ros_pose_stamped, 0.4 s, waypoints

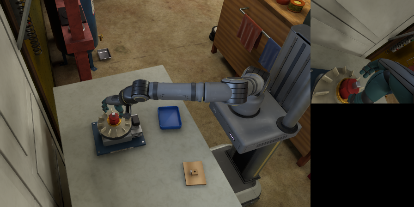R 646 -77 159, 4 -6 -100, 69 -72 7, 52, tips 13 7 104, 18 72 105, 3 72 105. Base. Camera 758 606 1011, -26 -60 -76, -94 34 4
pose: {position: {x: 0.6465, y: -0.0772, z: 0.1591}, orientation: {x: 0.926, y: 0.375, z: 0.007, w: 0.037}}
gripper: {position: 0.0522}
thumb: {thumb_x: 0.0127, thumb_y: 0.0071, thumb_z: 0.1041}
index: {index_x: 0.0177, index_y: 0.0719, index_z: 0.1054}
middle: {middle_x: 0.0035, middle_y: 0.0720, middle_z: 0.1053}
base: {forward: 0.0000, left: 0.0000, turn_left: 0.000}

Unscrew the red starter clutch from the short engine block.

pose: {position: {x: 0.6463, y: -0.0774, z: 0.1350}, orientation: {x: 0.973, y: 0.220, z: 0.011, w: 0.061}}
gripper: {position: 0.0520}
thumb: {thumb_x: 0.0128, thumb_y: 0.0070, thumb_z: 0.1041}
index: {index_x: 0.0177, index_y: 0.0715, index_z: 0.1049}
middle: {middle_x: 0.0035, middle_y: 0.0717, middle_z: 0.1053}
base: {forward: 0.0000, left: -0.0001, turn_left: 0.000}
